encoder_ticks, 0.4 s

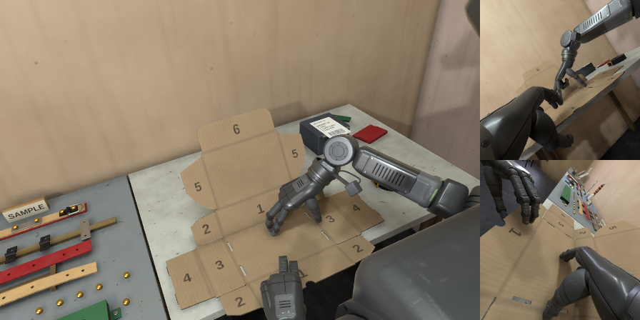R joints 39 19 -36 83 64 -76 -49, 487 -59 14, 3 4 -100, 18 98 4, 96, tips 14 -14 121, 24 106 124, 6 107 125, -10 40 66, -21 39 60. L joints -13 28 -42 121 -53 -26 70, 340 37 14, 58 -34 -74, -70 24 -67, 62, tips 15 -8 124, 23 -85 125, 6 -85 125, -10 -40 66, -21 -39 60. Torso joints 311. Base. Camera -41 252 658, 77 -27 -58, -40 -91 -10
2488,2267,1635,2987,2779,1188,1496,96,14,-14,121,24,106,124,6,107,125,-10,40,66,-21,39,60,1896,2366,1573,3426,1449,1755,2845,62,15,-8,124,23,-85,125,6,-85,125,-10,-40,66,-21,-39,60,311,0,0,2048

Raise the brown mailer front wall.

2490,2265,1622,2973,2765,1179,1499,91,16,-8,123,24,106,125,7,86,127,-10,40,66,-21,39,60,1990,2398,1541,3418,1562,1731,2807,62,15,-8,124,23,-85,125,6,-85,125,-10,-41,66,-21,-39,60,310,0,0,2048
